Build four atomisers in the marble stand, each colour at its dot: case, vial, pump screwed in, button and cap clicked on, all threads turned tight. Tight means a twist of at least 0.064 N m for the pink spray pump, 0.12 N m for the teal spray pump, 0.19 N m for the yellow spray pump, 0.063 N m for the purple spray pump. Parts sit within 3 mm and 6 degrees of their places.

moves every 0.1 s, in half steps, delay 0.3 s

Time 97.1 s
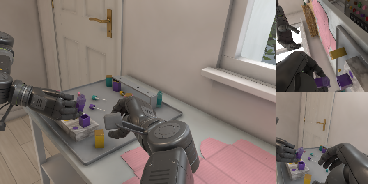C526 R490577364446570547510450586036t515521624i521572625m504572625r488573622l472575609e494555248 L458592399562543565427503568008t509471624i516442625m506455562r490457556l478458551e374561453

L496528499505504486500
L496520499502502491500
L498514499
hold
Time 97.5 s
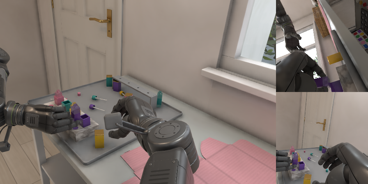C526 R490577364446570547510450586036t515521624i521572625m504572625r488573622l472575609e494555248 L456599397573525564432514572008t509471624i516442625m506455562r490457556l478458551e367573451

hold
hold
L499502502493500504500
L499506504487500506500
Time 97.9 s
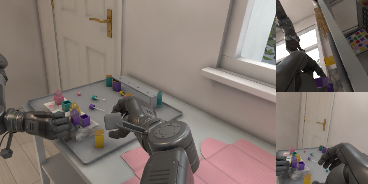C526 R490577364446570547510450586036t515521624i521572625m504572625r488573622l472575609e494555248 L456603396575520563434517573008t509471624i516442625m506455562r490457556l478458551e366577450

L499508504
L499506502
L498504501
hold
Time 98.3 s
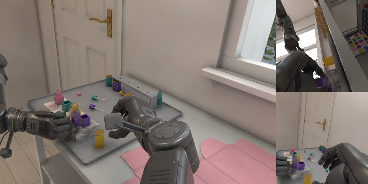C526 R490577364446570547510450586036t515521624i521572625m504572625r488573622l472575609e494555248 L456604397574525562433519572008t509471624i516442625m506455562r490457556l478458551e365576450

Lt503486496i502512495
hold
hold
Lt502493498i501506498
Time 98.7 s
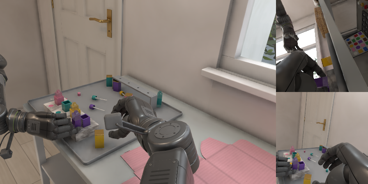C526 R490577364446570547510450586036t515521624i521572625m504572625r488573622l472575609e494555248 L456605397574526562433519572008t509471624i516442625m506455562r490457556l478458551e365577450

Lt501500500i500500501
Lt500501500i499499500
Lt500502500i499499500
Lt500502500i500498499
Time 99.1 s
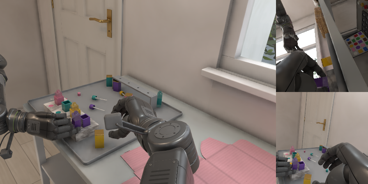C526 R490577364446570547510450586036t515521624i521572625m504572625r488573622l472575609e494555248 L456605397574525562433519572008t509471624i517442624m506455562r490457556l478458551e365577450

Lt500502500i500497500
Lt503505500i500492500m500501504r500502504l500501503
Lt504503501i499492501m500500505
Lt504501501m500501507r500502507l501502506
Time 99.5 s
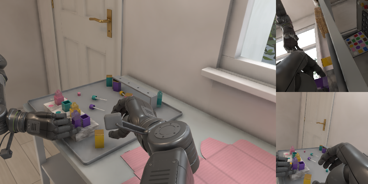C526 R490577364446570547510450586036t515521624i521572625m504572625r488573622l472575609e494555248 L456605397574525562433519572012t509474624i516439624m506455562r490457556l478458551e365577450

Lt503500500i499497500m500500505r500500504
L495498497m500499503r500500504l500500503
L488496493m500500502l500500502
L479492485t501500500m500500502r500500502e502502499
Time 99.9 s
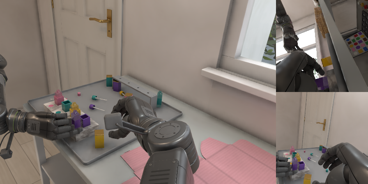C526 R490577364446570547510450586036t515521624i521572625m504572625r488573622l472575609e494555248 L456605397574525562433519572019t512477625i515431625m506455568r490459560l478460555e365577450

L470484479e501504498
L472482479m500500502r500501501l500500501e503506497
Lr500501501
L493496496
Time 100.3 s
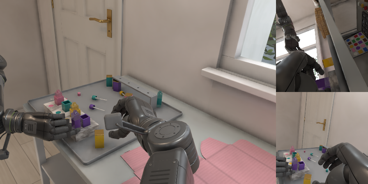C526 R490577364446570547510450586036t515521624i521572625m504572625r488573622l472575609e494555248 L454604395574526562433519572019t514477624i515430625m506456572r490459565l478461559e365577450

Lm500500501
hold
L498494501
L498472501
L498448501498498501500t500499500i500501500
L500442500495490505500t501496500i501503500l501500500
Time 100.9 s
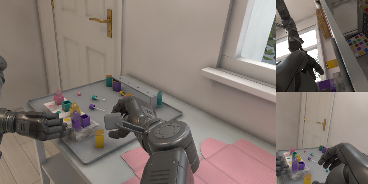C526 R490577364446570547510450586036t515521624i521572625m504572625r488573622l472575609e494555248 L451602393574526562433519572019t515477624i515430625m507456573r490460566l478461559e365578449

L504452499491480513500t500499500i500501500e557492489
L507466496486472516500t500496499i500503499e577504478
L505474497484468519500t500501500i500499500
L504480499484466519500
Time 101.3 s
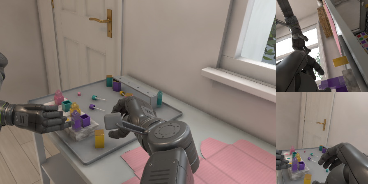C526 R490577364446570547510450586036t515521624i521572625m504572625r488573622l472575609e494555248 L451596393574526562433520571018t515476624i515430625m507456574r490460566l478461559e367575450

L504480499482466517500
L506480500481466515500
L506482500479466514500
L507482502478466512500
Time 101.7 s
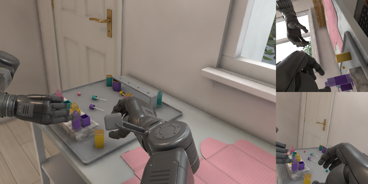C526 R490577364446570547510450586036t515521624i521572625m504572625r488573622l472575609e494555248 L452590393555542572417516553016t515475624i516431625m507456574r490460566l479461559e381577445

L508484500478468512500e557496464
L509486496484476508500e565418495
L506488498489480505500e567354518
L502490506492482502500e551348520
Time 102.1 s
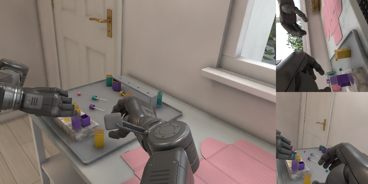C526 R490577364446570546510450586036t515521624i521572625m504572625r488573622l472575609e495555248 L453588393533556576406514531017t515475624i516431625m507456574r490460566l479461559e392581437

L498494507490484503500e529396507
L499492504488486503500e518438499
L503488503485480504500e519446493
L507486504479472506500e520446489
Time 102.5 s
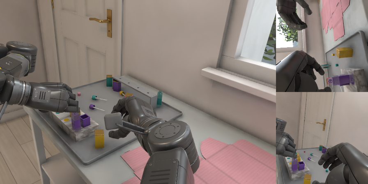C526 R490577364446570547510450586036t515521624i521572625m504572625r488573622l472575609e494555248 L454586393519564574402511516017t515475624i516431625m507456574r490460566l479461559e404560437

L509484504476468504500e517446487
L507486504476466502500e512452491
L508486506475466500500e508454492
L508484506475466500500e504452493
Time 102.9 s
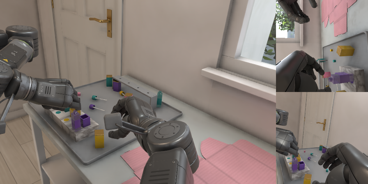C526 R490577364446570546510450586036t515521624i521572625m504572625r488573622l472575609e495555248 L454585394508571569400510502017t515475624i516431625m507456574r490460566l479461559e407549437

L508486506475466498500e501454496
L508486506476466496500e498448494
L508488508476466496500e495448497
L509486510478466493500e494446493
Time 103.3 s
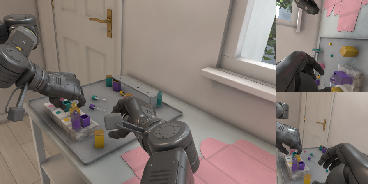C526 R490577364446570546510450586036t515521624i521572625m504572625r488573622l472575609e494555248 L456583394493582557403507478017t515475624i516431625m507456574r490460566l479461559e409539435

L509490510478466493500e493454496
L509494510477464492500e491454496
L504504509477464490500e489456497
L500508508480466489500e490472501
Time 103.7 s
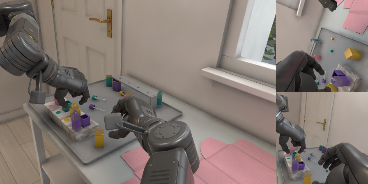C526 R490577364446570547510450586036t515521624i521572625m504572625r488573622l472575609e494555248 L458581395483590540411504455017t515475624i516431625m507456574r490460566l479461559e408530435

L497506505487478491500e494490502
L499502502
hold
L498498501500500500500
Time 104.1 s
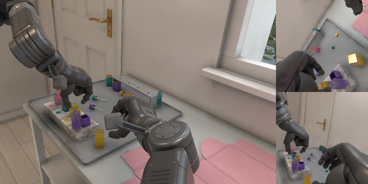C526 R490577364446570547510450586036t515521624i521572625m504572625r488573622l472575609e494555248 L459582396482596522424501436017t515475624i516431625m507456574r490460566l479461559e406522434

hold
L494506502
L491524506
L490538509
L490542509
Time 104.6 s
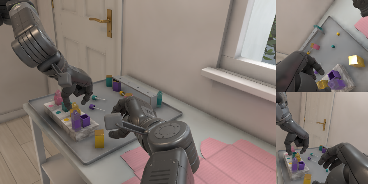C526 R490577364446570547510450586036t515521624i521572625m504572625r488573622l472575609e494555248 L459583396483597519426500432017t515475624i516431625m507456574r490460566l479461559e405522435

L491534506500502500500
L491528506
L493518504
L495510503
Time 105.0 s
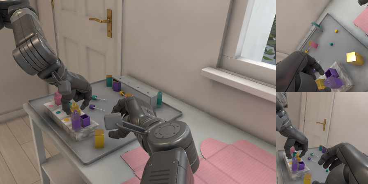C526 R490577364446570546510450586036t515521624i521572625m504572625r488573622l472575609e494555248 L458588397483597519427500432017t515475624i516431625m507456574r490460566l479461559e405525436

hold
hold
Lt500496500i499503500
hold
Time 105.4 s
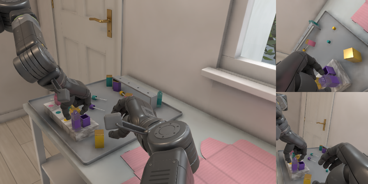C526 R490577364446570547510450586036t515521624i521572625m504572625r488573622l472575609e494555248 L457593398483597519426500433017t515475624i516431625m507456574r490460566l479461559e405528437

Lt500496500i500504500
Lt500496500i500504500
Lt500496500i500504500
Li500504500
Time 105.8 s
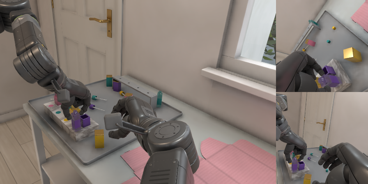C526 R490577364446570547510450586036t515521624i521572625m504572625r488573622l472575609e494555248 L457593398483597519426500433013t515472624i515433625m507456574r490460566l479461559e405528437

Lt500501500i501504500
Lt500496499i501504499
Lt501490497i501508497m500501497r500500498l500500498
Lt502484495i502512496m500500497r500500497
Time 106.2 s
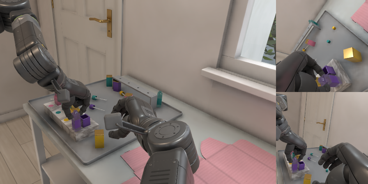C526 R490577364446570547510450586036t515521624i521572625m504572625r488573622l472575609e494555248 L457593398483597519426500433008t515469624i515436625m507456574r490460566l479461559e405528437

Lt501486496m500500497r500500497l501500497
Lm500500497r500500497
Lm500500497r500500497l501500498
Lm500500497r500500497l500500498
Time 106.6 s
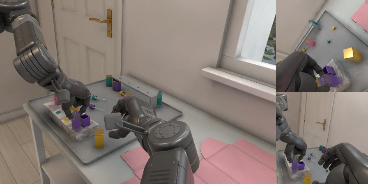C526 R490577364446570547510450586036t515521624i521572625m504572625r488573622l472575609e494555248 L457593398483597519426500433006t515468624i516438625m507456571r490460563l479460557e405528437

hold
L498496501m500500497r500499497l500500498
L498480501
L501460504t502487496m500500497l500499498
L509444520500498500500r499499498e486466502
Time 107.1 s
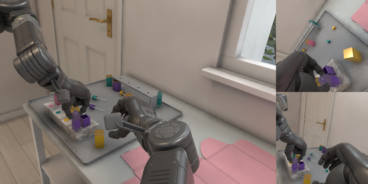C526 R490577364446570547510450586036t515521624i521572625m504572625r488573622l472575609e494555248 L457593398483597519426500433006t515468624i516438625m507456567r490460560l479460554e405528437

L520444536500496500500
L521462540m500499499r500499499l500499499
L517486533
L509500520r500498499l500499499
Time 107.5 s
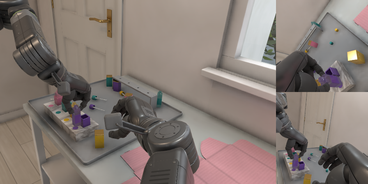C526 R490577364446570547510450586036t515521624i521572625m504572625r488573622l472575609e494555248 L458587399483597519426500433006t515468624i516438625m507456564r490459557l479460552e404525437

hold
hold
hold
hold
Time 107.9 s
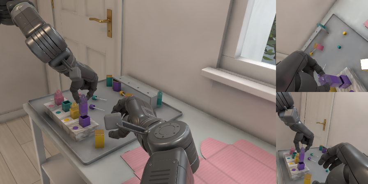C526 R490577364446570546510450586036t515521624i521572625m504572625r488573622l472575609e494555248 L462583406482597519427500431006t516468624i516438625m507455563r490458556l478458551e401523439

L496502501501496498500
L496508501503494495500
L496510499
L496510499
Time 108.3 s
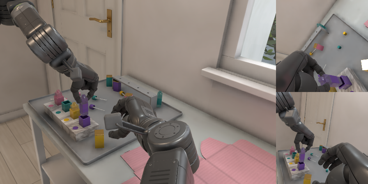C526 R490577364446570547510450586036t515521624i521572625m504572625r488573622l472575609e494555248 L462583406482597519427500432006t516468624i516438625m507455563r490457556l478458551e401523439

L496506499
L498506501
L498506501
L498506501
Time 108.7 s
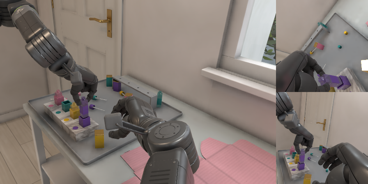C526 R490577364446570547510450586036t515521624i521572625m504572625r488573622l472575609e494555248 L462586406484597520429502430006t516468624i516438625m507455563r490457556l478458551e402524439

L498504501
hold
hold
hold
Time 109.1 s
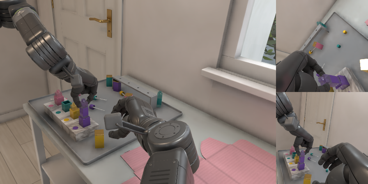C526 R490577364446570547510450586036t515521624i521572625m504572625r488573622l472575609e494555248 L462587406484597520429502430006t516468624i516438625m507455563r490457556l478458551e402525439

L496504501
L496514501502500499500
L496524499
L496528499t503487496
L496528501
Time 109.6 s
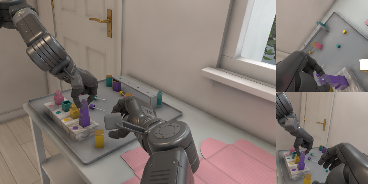C526 R490577364446570547510450586036t515521624i521572625m504572625r488573622l472575609e494555248 L462588406484597520429502430006t516468624i516438625m507455563r490457556l478458551e402525439

L496528501e507510496
L498522501
L498514501
hold
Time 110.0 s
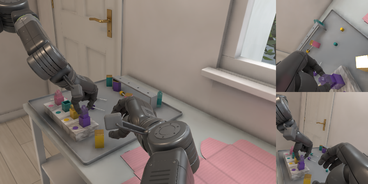C526 R490577364446570547510450586036t515521624i521572625m504572625r488573622l472575609e494555248 L461594406484596520429503430006t517468624i516438625m507455563r490457556l478458551e403528439

hold
hold
Lt501491497i501510497
Lt500497499i500503499
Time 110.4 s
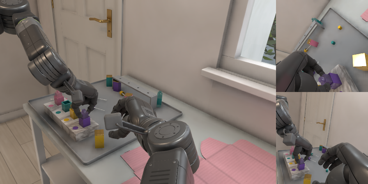C526 R490577364446570547510450586036t515521624i521572625m504572625r488573622l472575609e494555248 L461597406484597520429503430006t517468624i516438625m507455563r490457556l478458551e403530439

Lt500501500i500499500
Lt500501500
Lt500502500i500498500
Lt500502500i500498500
Lt500503500i500497500
Lt500503500m500501504r500501502l500501501
Lt499503500m500502507r500502506l501502505
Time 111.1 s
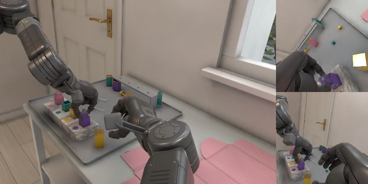C526 R490577364446570547510450586036t515521624i521572625m504572625r488573622l472575609e494555248 L461597406484597520429503430010t517470624i516436625m507455563r490457556l478458551e403530439

Li499499500m500502507r500501504l500501504
L498494501t499502500i499498500m499500506r500503504l501502504
L503476503498498499500r500502504l501502503
L511456511497496495500m500500502l501501503
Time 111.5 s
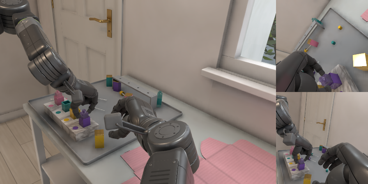C526 R490577364446570547510450586036t515521624i521572625m504572625r488573622l472575609e494555248 L461597406484597520429503430014t516473624i516433625m507456567r490458558l478459553e403530439

L534450536491490488500m500500502
L558458561485484483500r500500502l500500501
L577468579480478478500l500500501e481506515
L579476580479476476500r500499501e489514511
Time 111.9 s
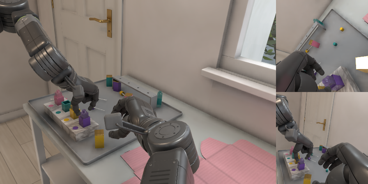C526 R490577364446570547510450586036t515521624i521572625m504572625r488573622l472575609e494555248 L462594407484597520429503429016t516475624i515430625m506457572r490461563l479462557e402528439

L579480579480474472500r500499501e494516508
L576484577480474472500e499522504
L573488574482476472500e506524500
L573490574484476469500e512526497
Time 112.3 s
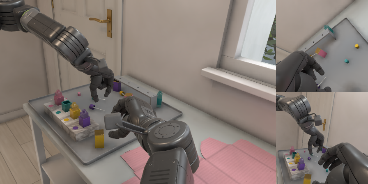C526 R490577364446570546510450586036t515521624i521572625m504572625r488573622l472575609e495555248 L474587418493599508438502421016t516475624i515430625m506457574r490460565l479461559e399529442

L575496571486474469500e518530491
L577496573487474468500e523530486
L577502571487474468500e532532479
L579508572489474468500e538534471
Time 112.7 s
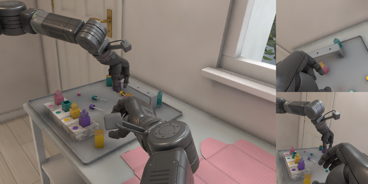C526 R490577364446570547510450586036t515521624i521572625m504572625r488573622l472575609e494555248 L490584432510599496452501412016t516475624i515430625m506457574r490460566l479461559e399533442

L580518568492476469500e546538461
L576528561494478470500e552540453
L556534541496484476500
L537532521498488484500
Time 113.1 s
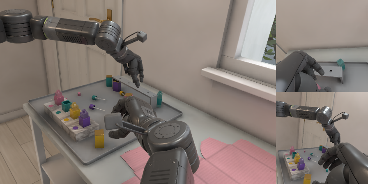C526 R490577364446570547510450586036t515521624i521572625m504572625r488573622l472575609e494555248 L508584447533594490470500405016t516475624i515430625m506457574r490460566l479461559e405538439

L517522508
hold
hold
L498498499499500498500
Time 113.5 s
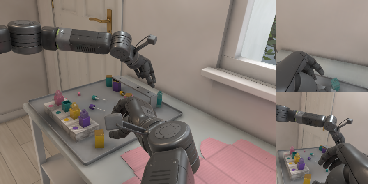C526 R490577364446570546510450586036t515521624i521572625m504572625r488573622l472575609e494555248 L520590457548587491482500402016t516475624i515430625m506457574r490460566l479461559e412545432

hold
hold
L507514496
L517532495500498500500
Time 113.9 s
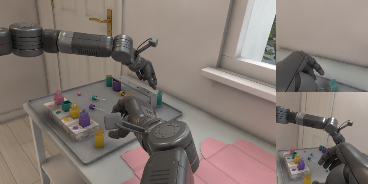C526 R490577364446570547510450586036t515521624i521572625m504572625r488573622l472575609e494555248 L521591457549587492483500402016t516475624i515430625m506457574r490460566l479461559e413546430

L521540494
L517534495
L512524497
L508522498
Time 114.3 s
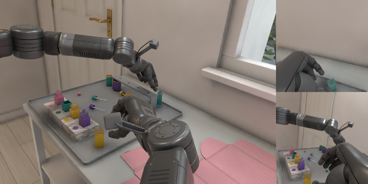C526 R490577364446570546510450586036t515521624i521572625m504572625r488573622l472575609e494555248 L523595456549587491483500401016t516475624i515430625m506457574r490460566l479461559e415548428

L504514501t498500500
hold
hold
Lt499501500i500503500
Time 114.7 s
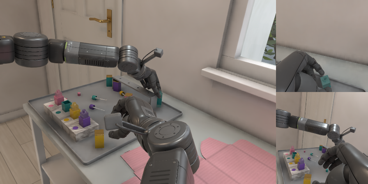C526 R490577364446570547510450586036t515521624i521572625m504572625r488573622l472575609e494555248 L526601456549587492483500401017t516476624i515430625m506457574r490460566l479461559e420552421

Lt500501500i500505500
Li500505500
Li500505500
Li500505500
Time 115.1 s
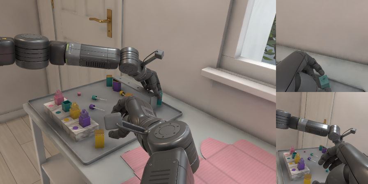C526 R490577364446570547510450586036t515521624i521572625m504572625r488573622l472575609e494555248 L527601456549587492484500401017t515476624i515432625m506457574r490460566l479461559e421552420

Li501505500
Li501506500
Li501505500
Li500506500
